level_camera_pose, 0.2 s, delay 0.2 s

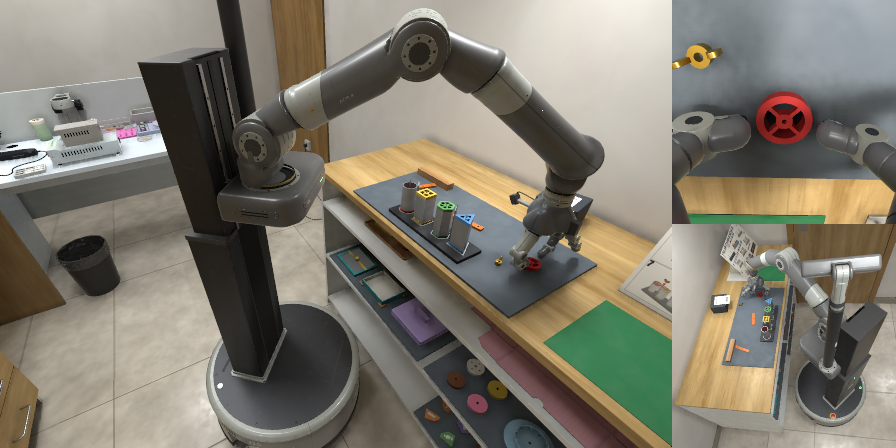R 485 573 639, 1 100 0, 88 -1 47, 47, tips 0 -36 158, 30 124 157, 0 34 160, -30 124 157. Base. Camera 605, -1 58 82, 100 2 0
R621643410501600500588499547047t500500500i500500500m500500500r500500500 B500500500

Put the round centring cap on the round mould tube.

R621645410501600500588499547048
